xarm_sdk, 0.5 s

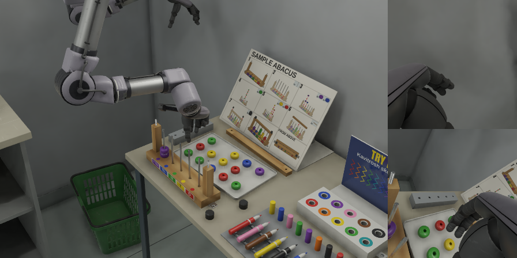R 244 -232 143, 0 0 -100, 58 82 0, 43, tips 15 18 124, 23 76 126, 5 76 125, -11 40 66, -27 38 59. L 425 337 290, 0 0 -100, -100 0 0, 96, tips 15 12 123, 26 -105 124, 5 -106 125, -16 -106 122, -40 -102 103. Base. Camera -230 -1516 1073, 29 78 -55, 93 -36 0
right.set_servo_cartesian([243.7, -231.8, 143.3, 179.9, 0.0, 144.7])
right.set_gripper_position(383)
right.move_thumb(15.4, 17.7, 124.3)
right.move_index(23.1, 76.0, 125.9)
right.move_middle(5.0, 75.7, 125.4)
right.move_ring(-11.3, 40.4, 65.7)
right.move_little(-27.1, 37.8, 59.1)
left.set_servo_cartesian([425.2, 337.3, 289.9, -180.0, 0.0, -90.0])
left.set_gripper_position(850)
left.move_thumb(15.0, 12.0, 123.1)
left.move_index(25.9, -105.4, 124.4)
left.move_middle(5.0, -106.2, 125.3)
left.move_ring(-16.1, -106.3, 121.7)
left.move_little(-39.7, -102.0, 103.2)
base.move(0.0, 0.0, 0.0)

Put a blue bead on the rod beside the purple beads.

right.set_servo_cartesian([294.8, -270.7, 52.1, 179.8, 0.1, 154.7])
right.set_gripper_position(386)
right.move_thumb(15.5, 18.0, 124.3)
right.move_index(23.4, 76.0, 125.9)
right.move_middle(5.0, 76.0, 125.4)
right.move_ring(-11.5, 40.4, 65.2)
right.move_little(-27.3, 37.7, 59.1)
left.set_servo_cartesian([425.0, 337.6, 289.9, -180.0, 0.0, -90.0])
base.move(-0.1, 0.1, 0.0)
